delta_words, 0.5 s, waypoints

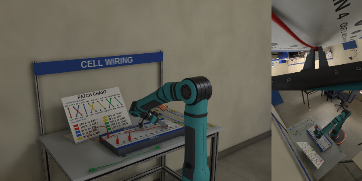R 175 628 1598, 80 56 20, -24 0 97, 11. Camera 694, 0 24 97, 100 2 0

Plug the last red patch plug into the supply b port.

R left 92 up 132 near 33 tipnear 5 cw 5 tipleft 32 close 11
